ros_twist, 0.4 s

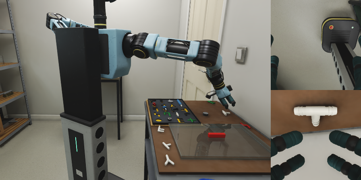R 426 -627 57, 18 -48 -86, 94 35 0, 29, tips 19 -23 110, 19 23 110, -19 23 110, -19 -23 110. L 368 299 254, 0 0 -100, 0 -100 0, 112, tips 19 66 131, 19 -66 131, -19 -66 131, -19 66 131. Base. Camera -645 -620 430, 83 49 -29, 51 -86 1

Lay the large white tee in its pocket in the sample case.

right_twist: {linear: {x: 0.009, y: -0.030, z: -0.055}, angular: {x: 0.00, y: 0.00, z: 0.00}}
right_gripper: {position: 0.021}
right_thumb: {thumb_x: 0.000, thumb_y: 0.005, thumb_z: -0.005}
right_index: {index_x: 0.000, index_y: -0.007, index_z: -0.006}
right_middle: {middle_x: 0.000, middle_y: -0.009, middle_z: -0.005}
right_ring: {ring_x: 0.000, ring_y: 0.009, ring_z: -0.005}
left_twist: {linear: {x: 0.000, y: 0.000, z: 0.000}, angular: {x: 0.00, y: 0.00, z: 0.00}}
left_gripper: {position: 0.112}
left_thumb: {thumb_x: 0.000, thumb_y: 0.000, thumb_z: 0.000}
left_index: {index_x: 0.000, index_y: 0.000, index_z: 0.000}
left_middle: {middle_x: 0.000, middle_y: 0.000, middle_z: 0.000}
left_ring: {ring_x: 0.000, ring_y: 0.000, ring_z: 0.000}
cmd_vel: {linear: {x: 0.000, y: 0.000}, angular: {z: 0.000}}
